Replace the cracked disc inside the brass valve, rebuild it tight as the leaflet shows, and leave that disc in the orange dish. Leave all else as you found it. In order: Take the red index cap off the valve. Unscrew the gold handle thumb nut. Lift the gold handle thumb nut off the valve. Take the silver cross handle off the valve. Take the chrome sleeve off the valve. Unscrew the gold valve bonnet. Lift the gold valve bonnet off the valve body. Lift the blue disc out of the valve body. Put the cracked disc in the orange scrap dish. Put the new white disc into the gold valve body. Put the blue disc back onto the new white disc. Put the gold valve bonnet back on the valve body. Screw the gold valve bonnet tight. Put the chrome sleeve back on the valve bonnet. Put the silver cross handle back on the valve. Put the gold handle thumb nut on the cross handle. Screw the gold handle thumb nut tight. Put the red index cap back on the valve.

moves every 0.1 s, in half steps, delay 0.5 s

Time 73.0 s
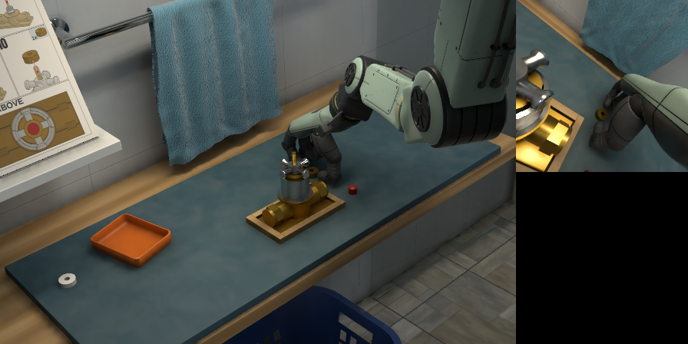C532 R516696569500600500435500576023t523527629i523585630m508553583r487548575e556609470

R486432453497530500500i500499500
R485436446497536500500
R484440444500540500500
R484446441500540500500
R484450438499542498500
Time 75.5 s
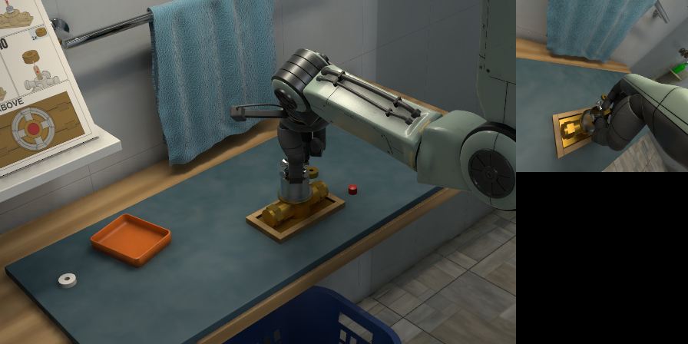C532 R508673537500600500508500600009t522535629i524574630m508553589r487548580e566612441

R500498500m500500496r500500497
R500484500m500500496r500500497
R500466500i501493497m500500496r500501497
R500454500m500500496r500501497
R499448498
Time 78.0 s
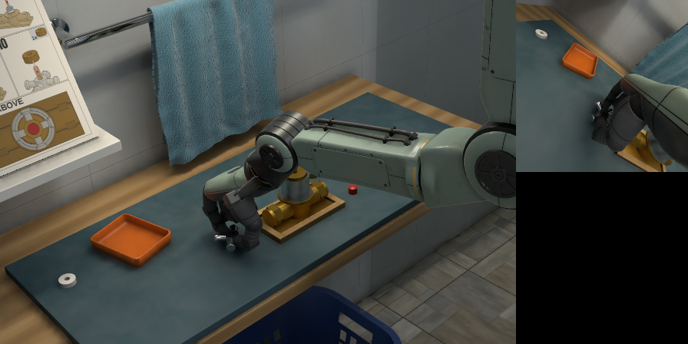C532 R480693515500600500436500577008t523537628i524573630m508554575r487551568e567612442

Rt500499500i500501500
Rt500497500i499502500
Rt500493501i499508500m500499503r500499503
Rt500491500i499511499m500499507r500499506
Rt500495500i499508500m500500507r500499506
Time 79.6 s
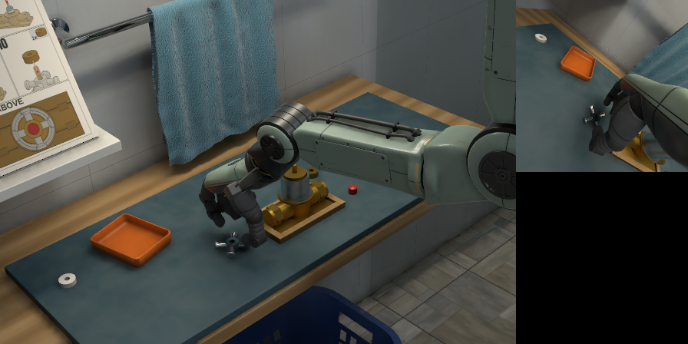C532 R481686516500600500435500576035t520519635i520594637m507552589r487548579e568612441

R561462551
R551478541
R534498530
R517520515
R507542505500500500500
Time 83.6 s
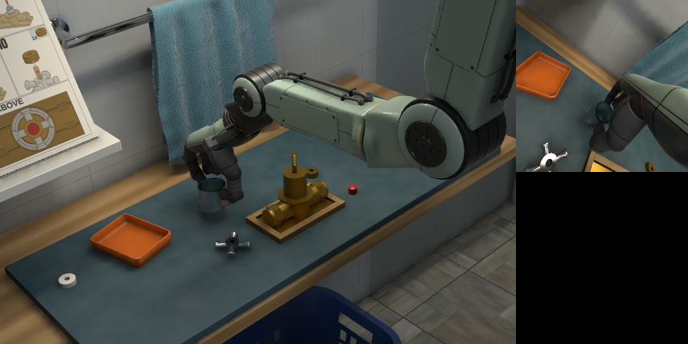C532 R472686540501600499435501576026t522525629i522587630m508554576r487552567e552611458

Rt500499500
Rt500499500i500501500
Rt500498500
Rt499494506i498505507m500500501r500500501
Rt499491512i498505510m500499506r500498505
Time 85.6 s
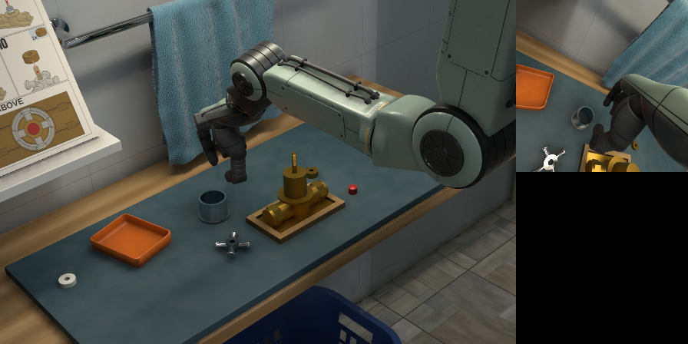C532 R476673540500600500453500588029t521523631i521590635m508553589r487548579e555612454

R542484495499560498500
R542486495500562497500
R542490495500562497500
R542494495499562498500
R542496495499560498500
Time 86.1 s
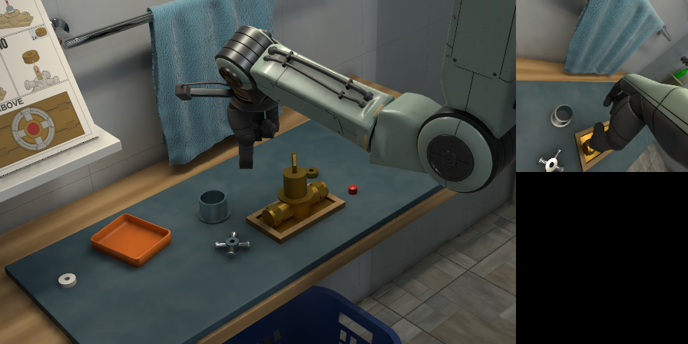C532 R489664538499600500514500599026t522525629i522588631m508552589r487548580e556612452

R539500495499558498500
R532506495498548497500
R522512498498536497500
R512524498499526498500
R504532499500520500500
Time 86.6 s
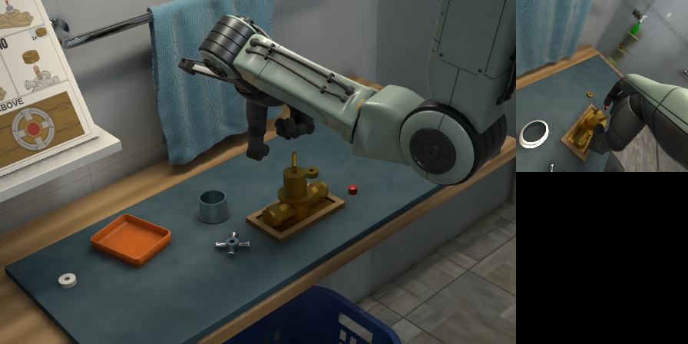C532 R501661537499600501566500575029t522523629i522590630m508552590r487548580e551611455

R500546500500522500500
R500556500499528498500i500499500
R500550500499526498500t501504500i501495500
R500538500500520500500
R500524500501512502500i500495500
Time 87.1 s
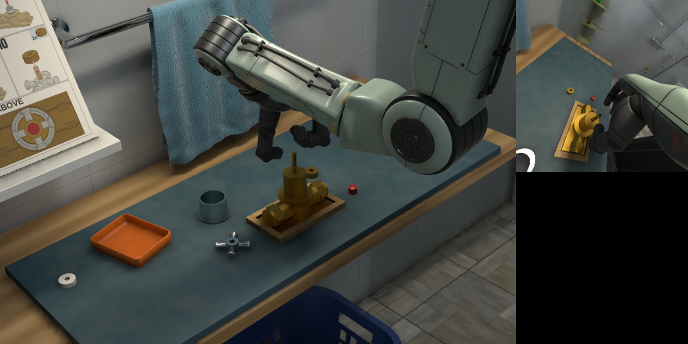C532 R507664536499600500588500547029t522523629i522590630m508552590r487548580e547610460

R499512498500506500500t500504499i500495500
Rt500499499i501495500
Rt500500499i500499500
Rt500506498i501494497m500500497r500500498
Rt501513497i502489495m500499496r500500496
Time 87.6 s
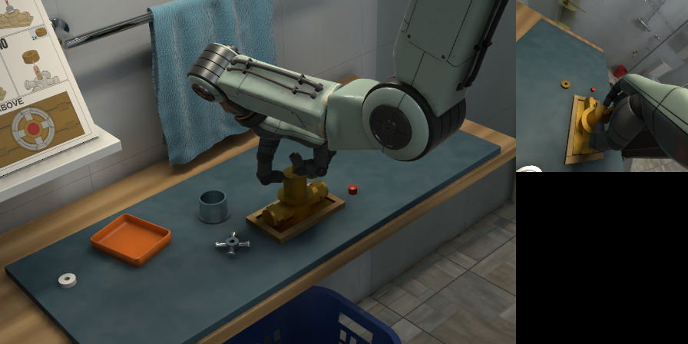C532 R507676536500600500596500526024t522526629i523586630m508552590r487548580e542609465

R500500500t501514496i502487494m500500496
Ri502487495m500500496r500500496
R500500500500498500500t502521493i504480491m501500496r500500497
R501500502500490500500t503528489i505473486m501500496r500500497
R501500502500478500500t503528488i505472485m500500496r500501497
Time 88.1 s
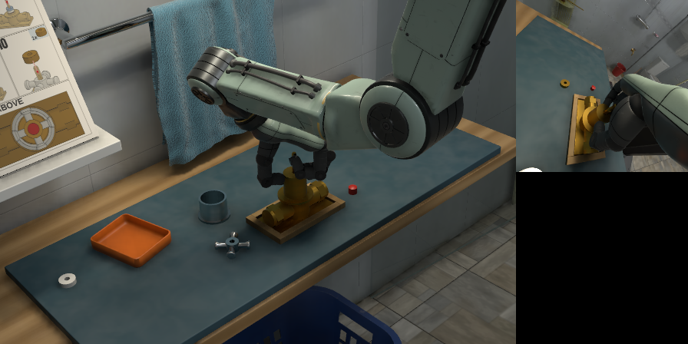C532 R508678535500600500597500524021t522527628i523582630m508552589r487548579e541608466

R501500502500464500500t502529487i504471484m500500496r500501497
R499502506500452500500m500500496r500501497
R499502506500440500500m500501497r500501497
R499502506501434502500
R499502506501434502500
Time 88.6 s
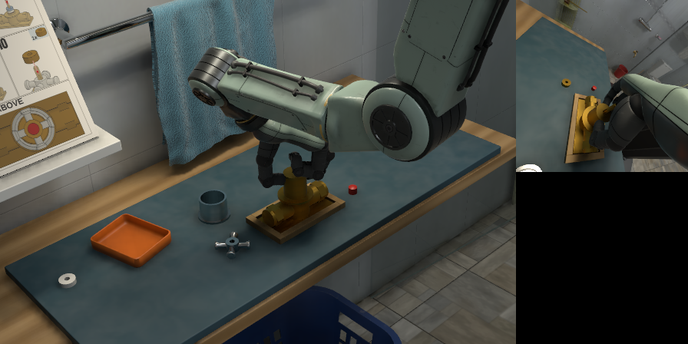C532 R508678535500600500596500529018t524529629i525581630m508552581r487549573e542609465

R498502504501446502500m500501499r500502499
R500502503500472500500
R498502501500492500500
hold
hold
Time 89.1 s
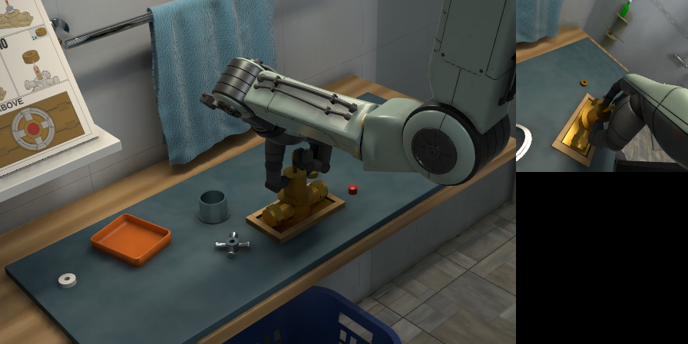C532 R508678535500600500574500567018t525530629i525581630m508553576r487550568e552611455

R498502501500480500500t502528488i504472485
R500502503500460500500t501524490i502476487
R500502503500448500500t501521491i504478489
R500502503500442500500t501518493i504480491
R500502503500442500500t500517494i503482492
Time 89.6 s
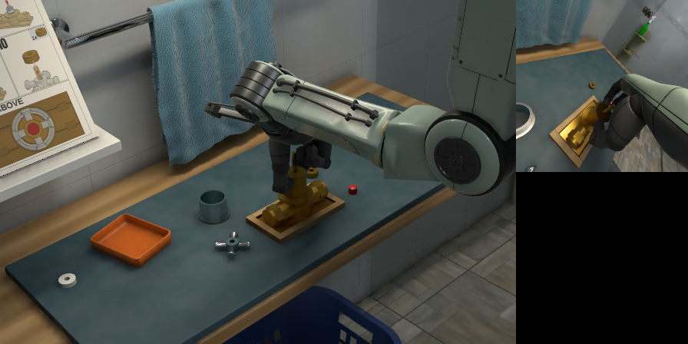C532 R508678536500600500555500583019t524530629i525582631m508554576r487552567e558612450

R498502501500446500500t500516494
R498502501500450500500i503483492
R498502501500452503500t500515495
R500502500498454501500i503484493
R498502501500456500500
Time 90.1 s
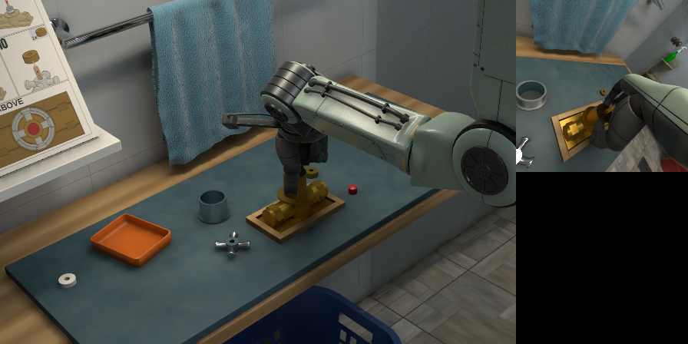C532 R508678536500600500515500599019t524530629i523581631m508554576r487552567e564612444

R498502501500456500500
R498502501500456500500t501514495
R498502501500456500500
R498502501500456500500
R497502500500454500500
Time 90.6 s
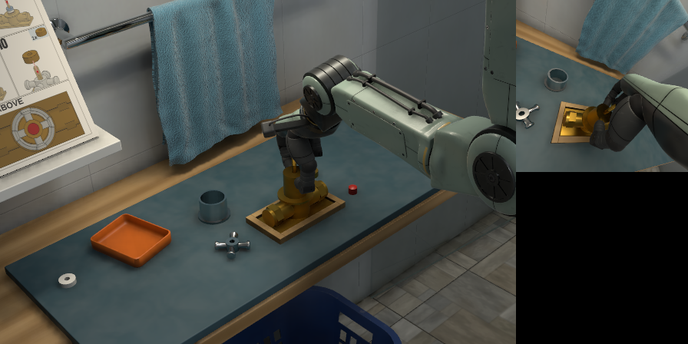C532 R508678537500600500468500595019t523530629i523581631m508554576r487552567e567611438

R497502500499452498500
R497502500499450498500
R497502500500444500500
R497502500499438498500
R497502500499432498500
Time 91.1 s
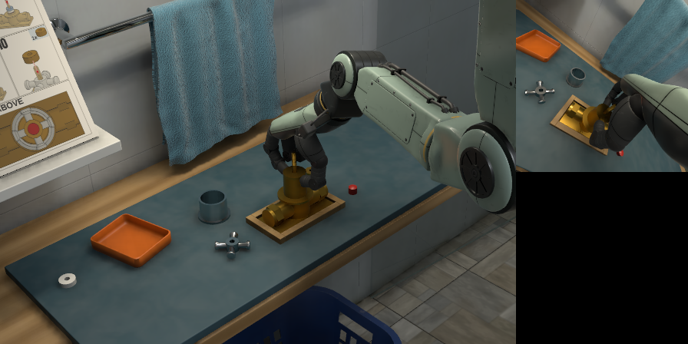C532 R507678537500600500435500576019t523530629i523581631m508554576r487552567e565612439

R498502497499428498500
R498502497499428498500
R498502497499428498500
R498502497499428498500
R498502497499428498500
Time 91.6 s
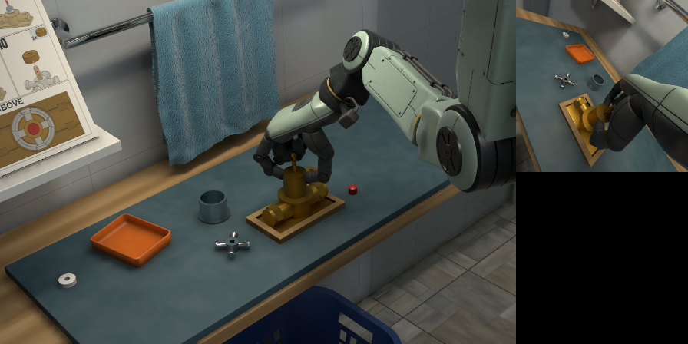C532 R507678538500600500404500527019t523529629i523581631m508554576r487552567e560612450

R498502497499426498500
R499502496500428500500
R499502496500428500500
R499502496500430497500t500511497i502487495
R499502496500450497500t500504499i501495498
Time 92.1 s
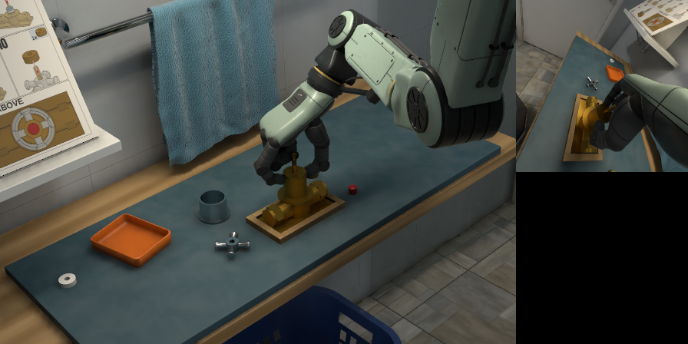C532 R506678537500600500409500459019t523529629i523581631m508554576r487552567e555609470

R500502497500476500500t500499500i500500501
R502502499500496500500i500501500
R500502500502510499500t500499500
R500502500502528499500t500499500i500501500
R500502500500542500500t500497500i499502500
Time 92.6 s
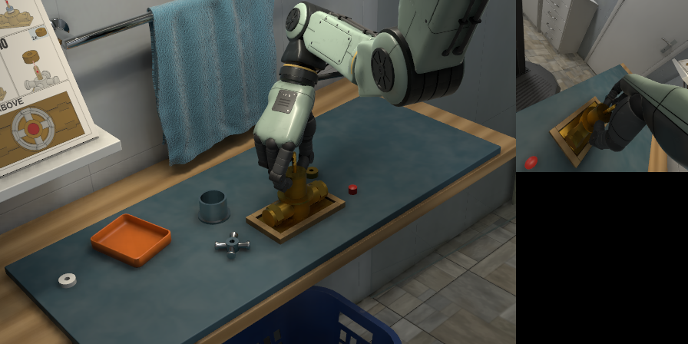C532 R506678537500600500451500413019t523529629i523581631m508554576r487552567e546603487

R501502502500556500500t500494500i499507499m500499503r500499503
R502500503503570500500t499493501i499507499m500499507r500499506
R502500503503576500500t499497501m500500507r500499506
R502500503501578502500t500501499i500501500m500500507r500499506
R501498504501578502500t500502499m500500506r500498505
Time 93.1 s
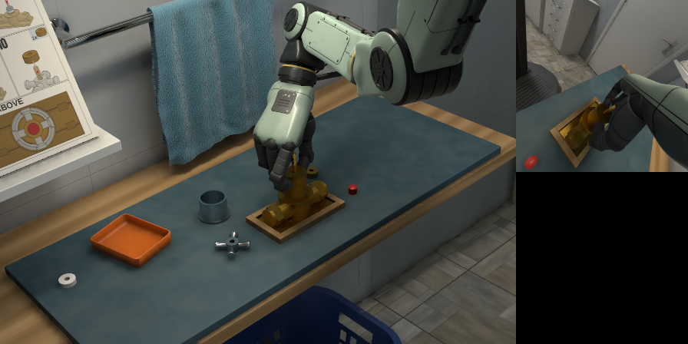C532 R506678537500600500452500412022t523527629i523583631m508554576r487552567e546603488

R501498504501578502500m500499505r500498505
R501500502503578500500m500499503
R503498500503576500500m500500502
R503496500503574500500
R502498503503572500500
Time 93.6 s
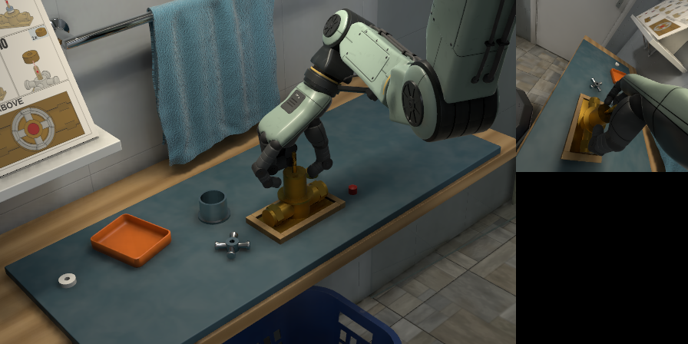C532 R506678537501600499407500464031t522522629i522590630m508553585r487550575e554609473

R502498503504566502500
R501496502504558502500
R501496502503556500500
R500498500503552500500
R500496500504546502500
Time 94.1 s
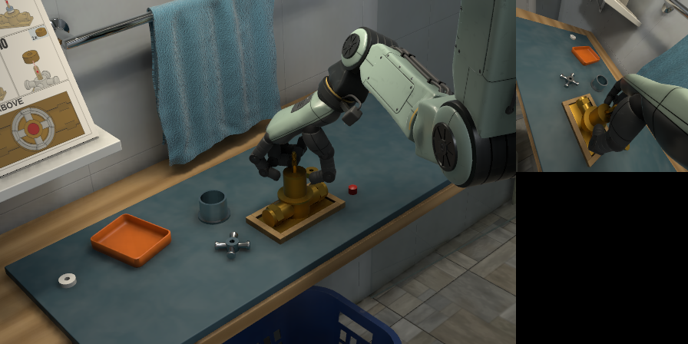C532 R507678537501600498406502533030t522522629i522590630m508553589r487549579e560612452

R500496500503544500500
R500498500501544502500
R500500500501544502500
R500498500502544499500
R500498500502544499500
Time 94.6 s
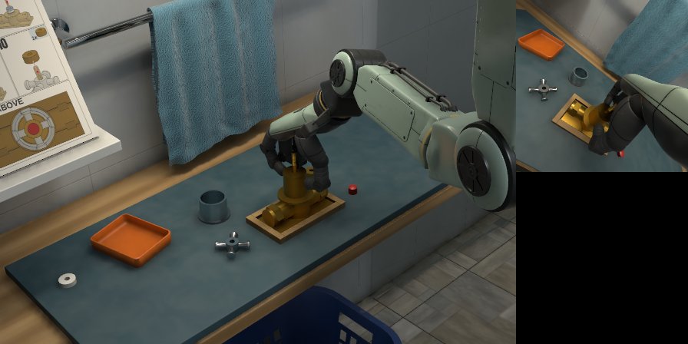C532 R508678537501600499436501577030t522522629i522590630m508553589r487549579e564612440

R500500500500546500500
R499500498500548500500
R499500498500548500500
R500500497500554500500
R500500497499560498500
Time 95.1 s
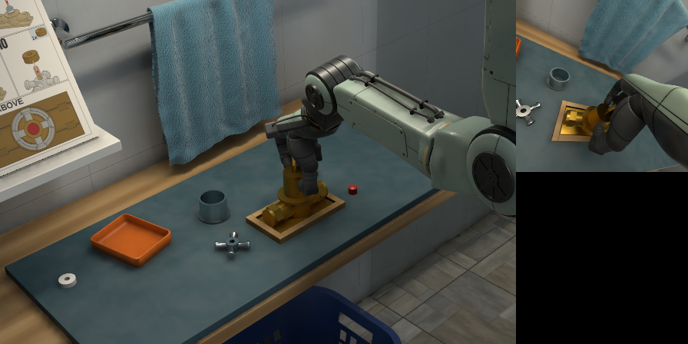C532 R508678537500600500473500596030t522522629i522590630m508553589r487549579e567611437

R499500498499564498500
R497500500499570498500
R499500498499574498500
R498500497497574500500i500499500
R498502497497574500500t500504500i500496500
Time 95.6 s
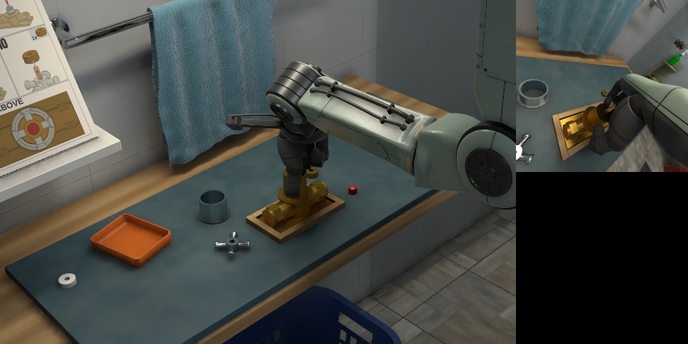C532 R508678536499600500522500597030t522522629i522590630m508553589r487549579e565612442

R496500498497574500500t500505499i500495500
R497500500497562500500i500495500
R499500498497542500500t500503500i500495500
R499500498497522500500i500495500
Rt500498500i500498500
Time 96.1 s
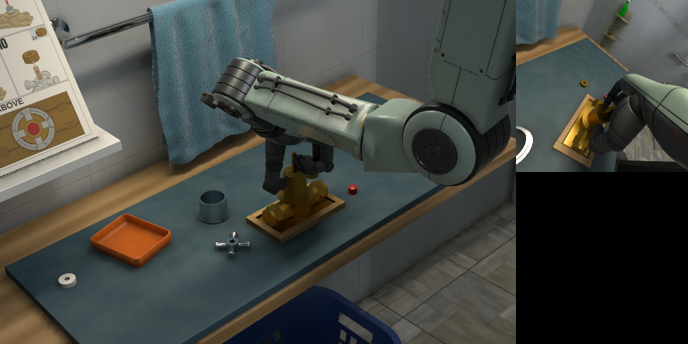C532 R508678536499600501579500561030t522522629i522590630m508553590r487549579e552611455

R500500500t501504499i501496498m500500498r500500499
Rt502510497i502491496m500499496r500500496
Rt501514496i502487495
R500500500500488500500m500500496r500500496
R501498502500468500500t501514496i502485495m500500496r500500497
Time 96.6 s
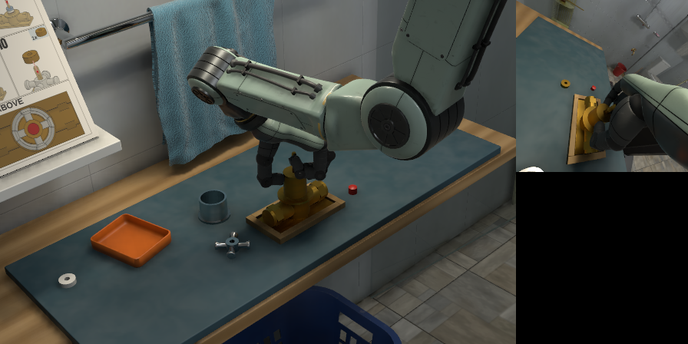C532 R507678536500600501597500523021t522527629i523583631m508553590r487549579e541609466

R501500502500448500500m500500496r500500497
R502500503500434500500m500500496r500501497
R502500503500426500500m500500496r500501497
R501500502501424502500
R501500502501424502500m500501497r500501497
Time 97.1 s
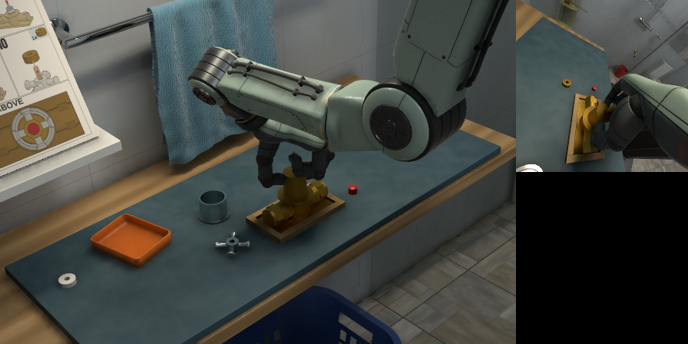C532 R507678535500600500595500531018t522529628i523582630m508552584r487549574e542609465

R500500503501426502500
R500502503503432500500
R500502503503438500500m500501499r499501499
R500500503500442500500
R500500503500448500500
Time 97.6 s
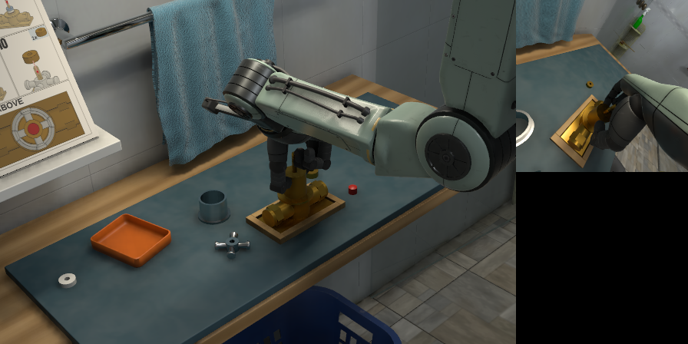C532 R508678536500600499556501583018t522529629i523581630m508552578r487550570e556612452

R498500501501454502500
R498500501501456502500
R498500501500456500500
R498500501500456500500
R498500501500456500500
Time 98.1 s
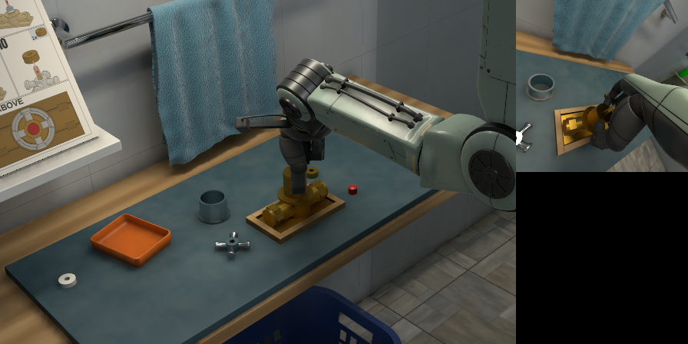C532 R508678537500600499503501600019t522529629i523581631m508554576r486551568e566612441

R498500501500456500500
R498500501500456500500
R498502501500454500500
R497502500500454500500
R497502500500450500500
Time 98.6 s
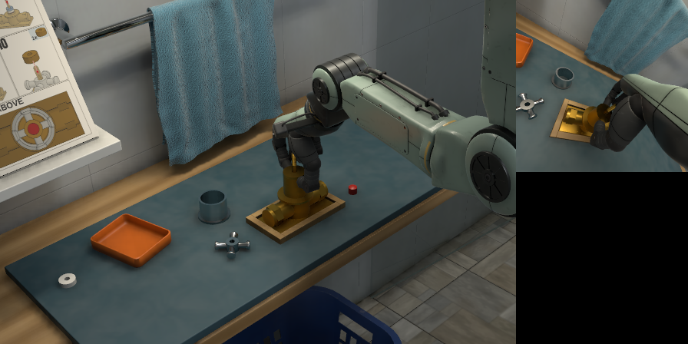C532 R508678537500600500460500592019t522529629i523581631m508554576r486551567e567611437

R497502500500446500500
R497502500499442498500
R497502500499434498500
R496502498499426498500
R496502498497422500500
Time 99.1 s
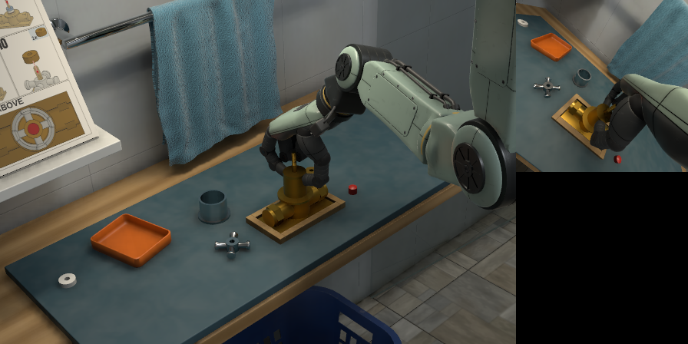C532 R507678537500600500422500562019t522529629i523581631m508554576r486551568e563612441

R496502498497422500500
R498502497499424498500
R498502497499424498500
R498502497499424498500
R498502497498422497500
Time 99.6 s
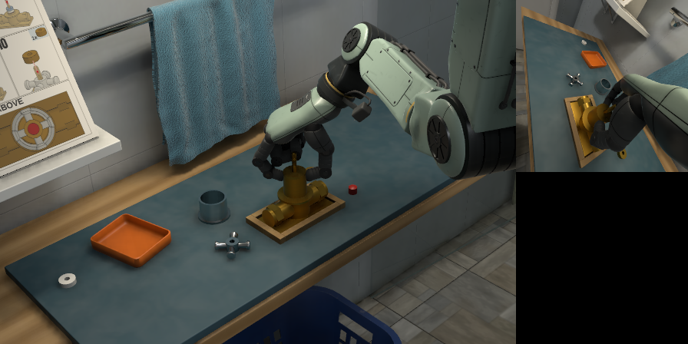C532 R507678538500600501400500504019t522529629i523581631m508554576r486551567e559612456

R499502496498422497500
R499500496499428498500t500511496i502489495
R499500496499450498500t500504499i501496499
R500500497499476498500t500499500i500500501
R500502497500496497500i500501500
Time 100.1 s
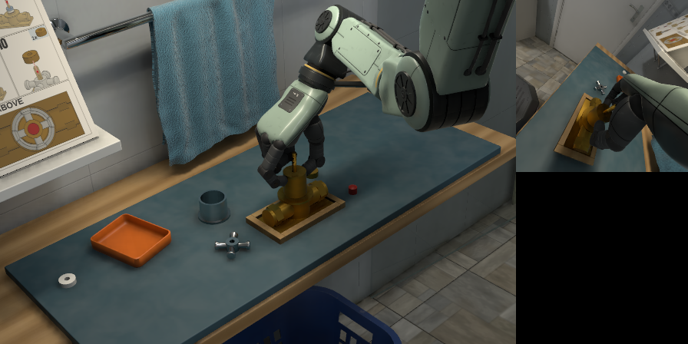C532 R506678537499600501423500436019t523529629i523581631m508554576r486551567e552607477

R500502497499510496500
R502502499499526498500t500499499i500501499
R503502500500542500500t499497500i499503500
R503502500502558499500t499493501i499508500m500499504r500499503
R503500500500570500500t499493502m500500507r501498507
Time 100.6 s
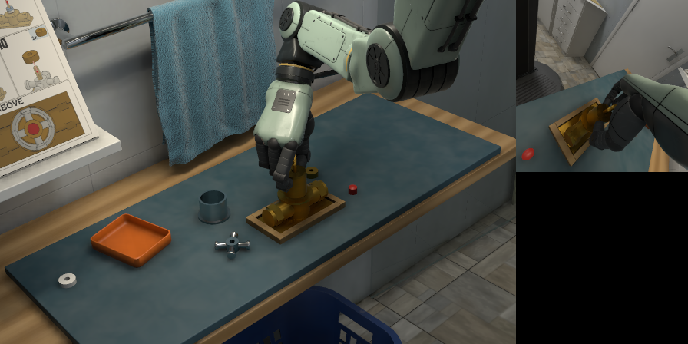C532 R506677537499600500460500408021t523528629i523583631m508554576r486551567e545602489

R503500500500574500500t500498500i500503500m500500507r501497508
R501500502500574500500t500501499m500500507r500499507
R501500502501574502500m500499506r500500505
R503500500503576500500t500501499m500499505r500500503
R504500499502576499500
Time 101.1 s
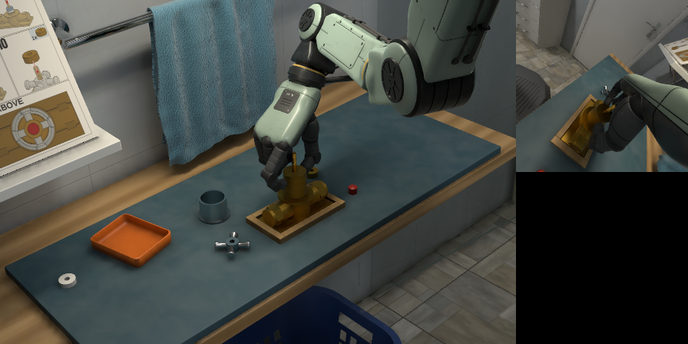C532 R506678537501600500429500430029t522523630i522589631m508553578r486550569e549605483

R504500499503574500500r500500501
R503500500503572500500
R503502500503568500500
R502502499503562500500
R502500499503558500500
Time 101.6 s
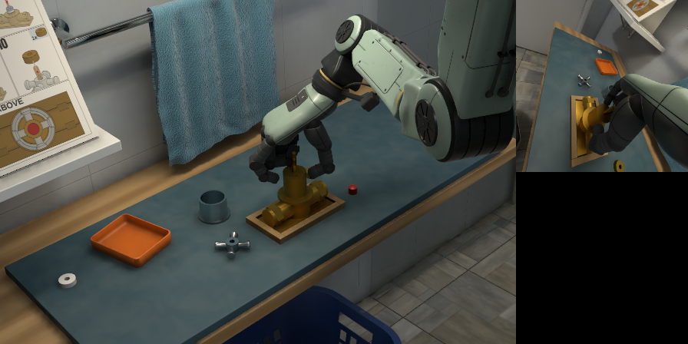C532 R506678537501600499400501495030t522522629i522590631m508552589r487549579e557611464

R502498499502554499500
R502500499502548499500
R502500499503544500500
R500500500503544500500
R502500499500544500500
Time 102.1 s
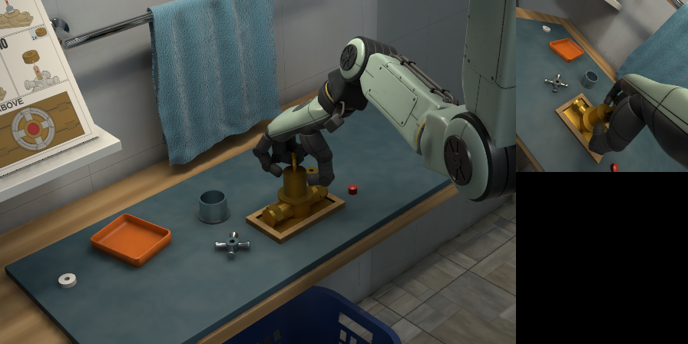C532 R507678537500600499417500556029t522523629i522590631m508552589r487549580e562612445

R502500499500542500500
R500500497502544499500
R499500498502544499500
R500500500500546500500
R500500500500548500500
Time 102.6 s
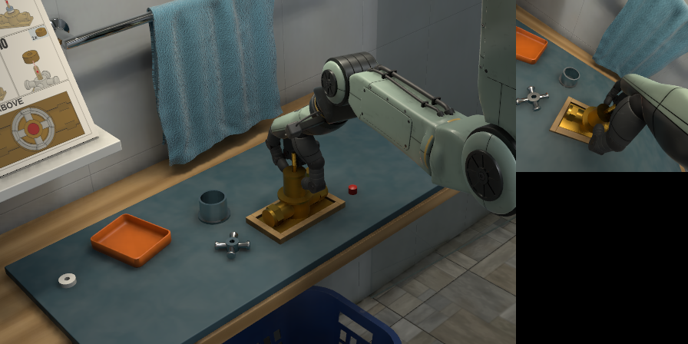C532 R508678537500600500451500587029t522523629i522590631m508552589r487549580e566612438

R499500498500548500500
R500500497499554498500
R500500497499560498500
R498502497500566500500
R498502497498570501500
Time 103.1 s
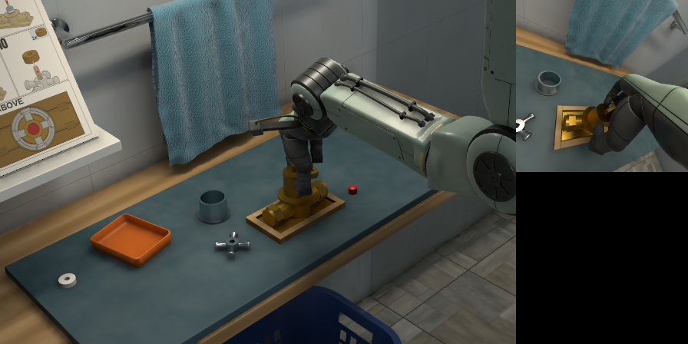C532 R508678537500600500492500600029t522523629i522590631m508552589r487549580e567612439

R499500498497572500500
R497500500496574498500
R497500500497576500500t500504500i500496500
R496500498497574500500t500505500i500495500
R498500497496560498500
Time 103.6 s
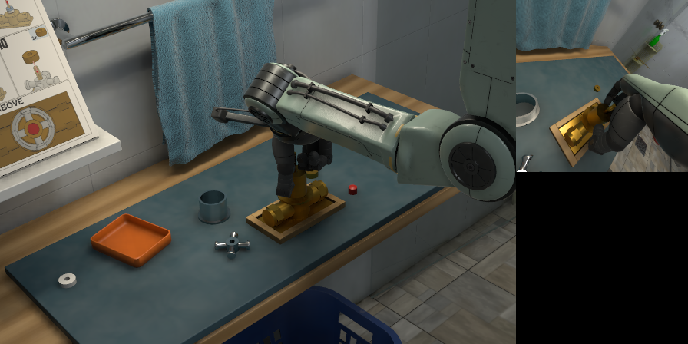C532 R508678536499600501548500588029t522523629i522590631m508552589r487549580e561612447

R499500498496540498500t501504500i501495500
R500500500497520500500i501495500
Rt500499500i500499500
Rt501504498i501495497m500500498r500500498
Rt501511496i501489495m500499496r500500496
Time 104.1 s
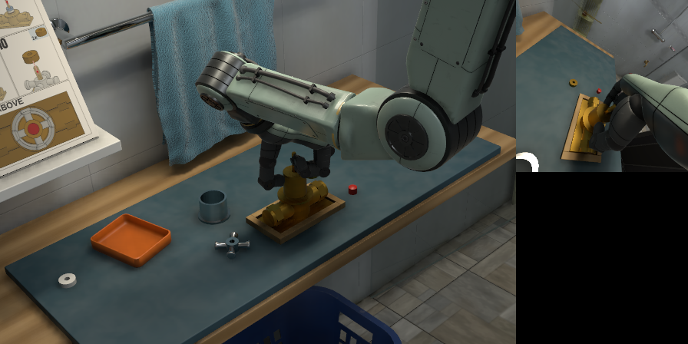C532 R507678536499600501591501542025t522526629i522587631m508552589r487549580e546610461

Rt501514495i502487494
R500498500500486500500t501513496m500500496r500500497
R501498502500466500500t502514496i503486495m500500496r500500497
R501498502500448500500t502514496m500500496r500500497
R502500503500434500500m500500496r500501497
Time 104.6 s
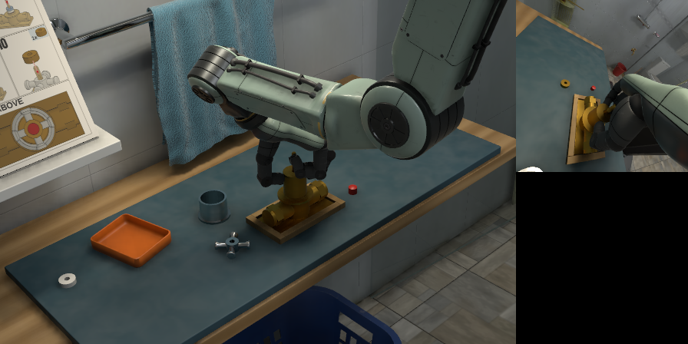C532 R507678535500600500597500524020t522528628i523582630m508552588r487549578e541608466

R501500504501426502500m500500496r500501497
R501500504501424502500
R501500504501424502500m500501497r500501497
R501500504501426502500
R498500504503432500500
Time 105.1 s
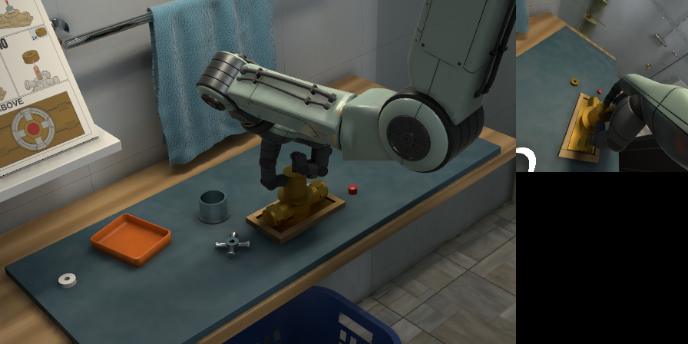C532 R508678535500600499585500552018t522529628i524582630m508552581r487549573e546610461

R498500504503438500500m500501499r500501498
R498500504500444500500
R497500502500448500500
R497500502501452502500
R497500502501456502500
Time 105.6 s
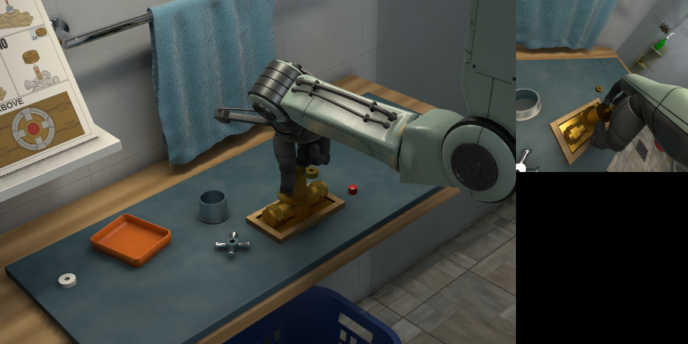C532 R508678536500600499536501593019t522529629i524582630m508553577r486550569e562612446

R497500502500456500500
R497500502500456500500
R496500501500456500500
R496500501498456501500
R496500501498456501500
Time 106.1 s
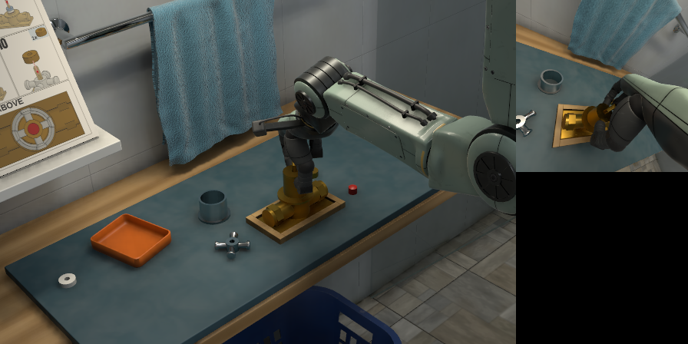C532 R508678537500600500479500598019t522529629i524582630m508554576r486551567e567612438

R496500501500456500500
R496500498499454498500
R496500498497450500500
R496502498497444500500
R496500498497440500500
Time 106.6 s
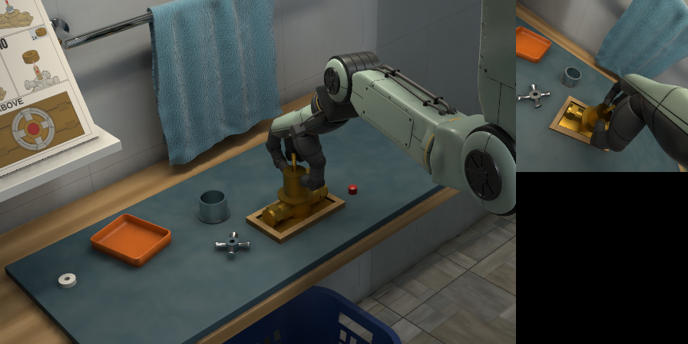C532 R508678537500600500440500580019t522529629i524582630m508554576r486551567e565612438

R496500498497432500500
R495502497497426500500
R495500497497424500500
R496500495497422500500
R496500495497422500500
